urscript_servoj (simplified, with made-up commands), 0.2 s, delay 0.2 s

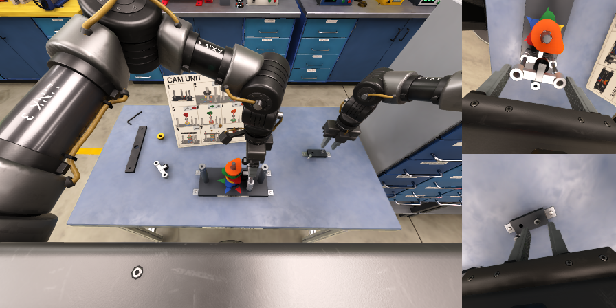R joints 93 42 -124 83 -59 6 -39, 549 -405 920, -1 1 -100, -17 -99 0, 31. L joints 103 -11 -108 98 -68 10 106, 412 -67 1033, -1 0 -100, 100 -5 -1, 93. Torso joints 841. Base. Head 0 57. Camera 120 -2 1523, 54 0 -84, 0 -100 0
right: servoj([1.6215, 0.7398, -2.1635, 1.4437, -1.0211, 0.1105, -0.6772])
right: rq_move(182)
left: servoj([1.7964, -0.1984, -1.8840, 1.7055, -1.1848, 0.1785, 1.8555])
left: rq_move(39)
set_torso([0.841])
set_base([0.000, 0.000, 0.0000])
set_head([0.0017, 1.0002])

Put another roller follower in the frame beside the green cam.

right: servoj([1.6232, 0.7427, -2.1641, 1.4535, -1.0190, 0.0962, -0.6720])
left: servoj([1.7693, -0.2159, -1.8973, 1.6782, -1.1835, 0.1539, 1.8813])
left: rq_move(67)
set_head([0.0027, 0.9999])
